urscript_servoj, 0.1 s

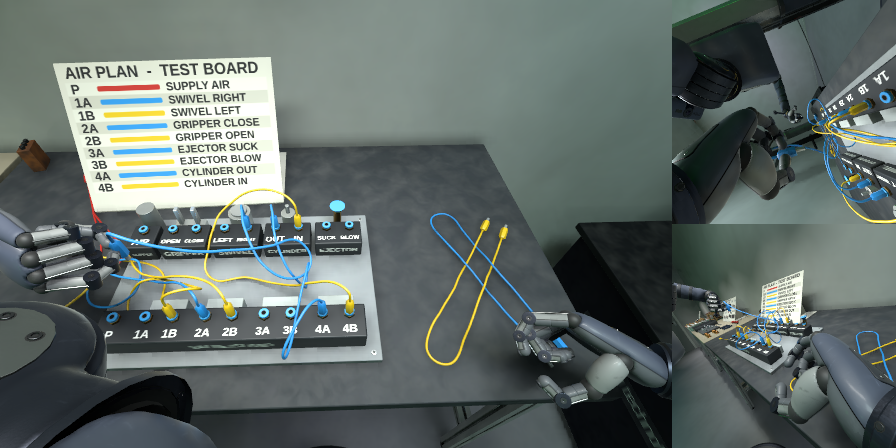R joints 14 54 -25 115 126 -64 -15, 341 -119 103, -58 65 -48, 62 74 26, 13, tips 17 27 107, 18 67 107, 6 43 75, -10 40 66, -21 39 59. L joints 58 136 -90 122 -4 80 -17, 226 383 199, 80 -50 -35, 53 85 0, 1, tips 17 -34 107, 19 -56 109, 7 -45 63, -10 -43 56, -22 -41 51. Torso joints 679. Base. Head 26 49. Camera 120 34 526, 59 29 -75, 44 -90 0
servoj([0.2407, 0.9506, -0.4389, 2.0060, 2.2075, -1.1106, -0.2656]) # right
rq_move(220) # right
set_thumb([0.017, 0.027, 0.107]) # right
set_index([0.018, 0.067, 0.107]) # right
set_middle([0.006, 0.043, 0.075]) # right
set_ring([-0.010, 0.040, 0.066]) # right
set_little([-0.021, 0.039, 0.059]) # right
servoj([1.0080, 2.3753, -1.5672, 2.1211, -0.0641, 1.3966, -0.2945]) # left
rq_move(251) # left
set_thumb([0.017, -0.034, 0.107]) # left
set_index([0.019, -0.056, 0.109]) # left
set_middle([0.007, -0.045, 0.063]) # left
set_ring([-0.010, -0.043, 0.056]) # left
set_little([-0.022, -0.041, 0.051]) # left
set_torso([0.679])
set_base([0.000, 0.000, 0.0000])
set_head([0.4518, 0.8516])

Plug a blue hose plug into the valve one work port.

servoj([0.2427, 0.9493, -0.4405, 2.0047, 2.2062, -1.1107, -0.2643]) # right
rq_move(221) # right
set_little([-0.021, 0.039, 0.060]) # right
servoj([1.0040, 2.3352, -1.7189, 2.0860, -0.1513, 1.3629, -0.3941]) # left
rq_move(255) # left
set_thumb([0.020, -0.054, 0.095]) # left
set_index([0.022, -0.038, 0.096]) # left
set_ring([-0.011, -0.044, 0.056]) # left
set_base([0.000, 0.000, -0.0001])
